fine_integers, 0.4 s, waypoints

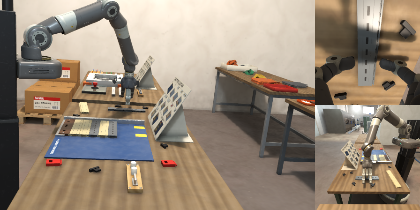R 631 194 46, 2 5 -100, 35 93 6, 46, tips 0 -36 158, 30 124 157, 0 33 160, -30 123 159. Base. Camera -182 -1709 541, 46 85 -23, 89 -46 9
63085,19442,4586,5620,30821,858,4573,0,-3556,15802,3034,12418,15747,0,3348,16031,-3034,12273,15882,0,0,0

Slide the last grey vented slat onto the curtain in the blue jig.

63037,19408,738,5627,30817,862,4604,0,-3541,15794,3034,12483,15665,0,3352,16047,-3034,12518,15643,-2,0,0
